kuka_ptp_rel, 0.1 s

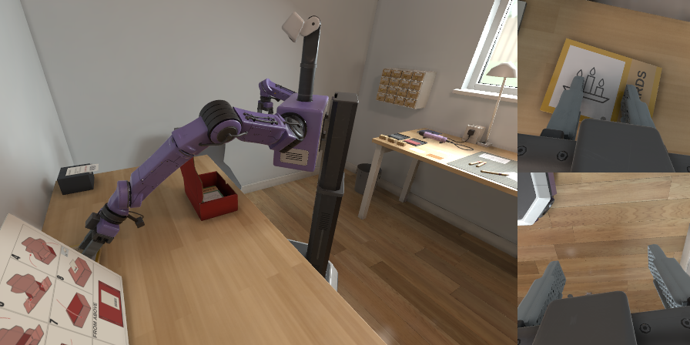R joints 141 109 56 128 -35 -144 27, 338 -432 147, 0 0 -100, 81 -59 0, 94. L joints 136 56 -9 77 -100 -22 89, 535 704 32, 46 49 -74, 73 -68 0, 44. Torso joints 684. Base. Camera -85 1078 579, 25 -85 -45, -95 -30 3

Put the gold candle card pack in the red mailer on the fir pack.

R: PTP_REL {A1 0.05, A2 0.02, A3 -0.09, A4 -0.09, A5 -0.08, A6 0.04, A7 -0.12}
L: PTP_REL {A1 4.46, A2 0.72, A3 -2.74, A4 4.47, A5 -4.07, A6 -2.56, A7 4.38}
